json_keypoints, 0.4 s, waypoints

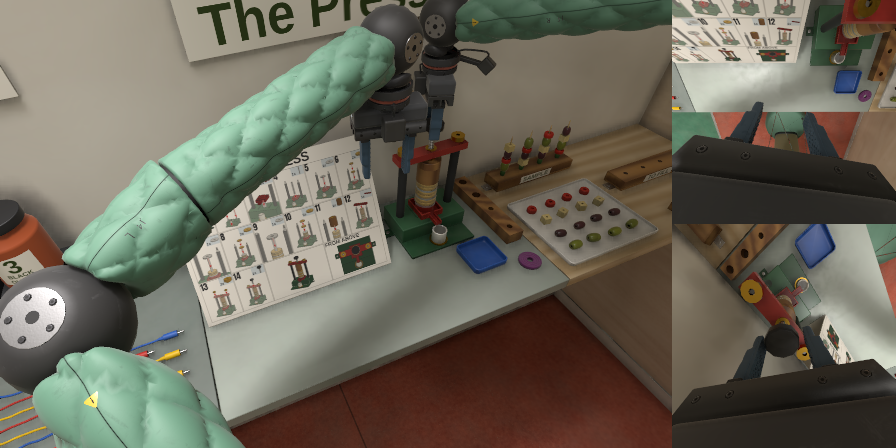R 872 -147 277, 0 0 -100, -91 42 0, 52. L 743 27 312, 0 0 -100, -23 -97 0, 57. Base. Camera 238 300 725, 69 -24 -69, -38 -92 -6
{"right": {"points": [871.9, -147.2, 396.8, 904.3, -162.3, 276.8, 839.3, -132.3, 276.8]}, "left": {"points": [742.9, 27.7, 432.0, 734.3, -10.1, 312.2, 752.1, 64.6, 311.9]}, "base": [0.0, 0.0, 0.000]}

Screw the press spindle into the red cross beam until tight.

{"right": {"points": [872.5, -150.7, 396.8, 904.2, -133.1, 277.0, 841.4, -167.4, 276.7]}, "left": {"points": [743.4, 25.2, 432.0, 734.7, -12.4, 312.1, 752.6, 62.3, 312.0]}, "base": [-0.1, 0.1, 0.000]}
